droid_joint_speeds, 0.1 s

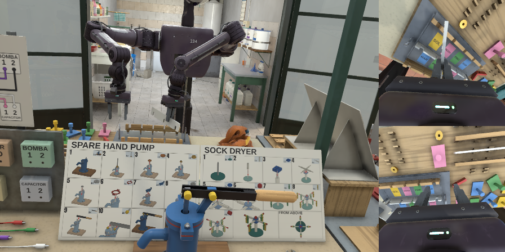R joints 105 58 -117 97 -75 6 -52, 484 -327 193, 0 0 -100, 1 -100 0, 59. L joints 110 -2 -123 99 -45 13 48, 397 -86 165, 0 -15 -99, 59 -80 12, 5. Torso joints 833. Base. Camera 1864 -144 664, -94 10 -34, 8 99 8

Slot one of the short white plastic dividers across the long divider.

[-0.04, -0.02, -0.01, -0.02, 0.04, -0.02, 0.01, 0.46, -0.12, -0.48, -0.07, -0.38, -0.29, 0.10, -1.52, 1.00, 0.018, 0.000, 0.000, 0.00]
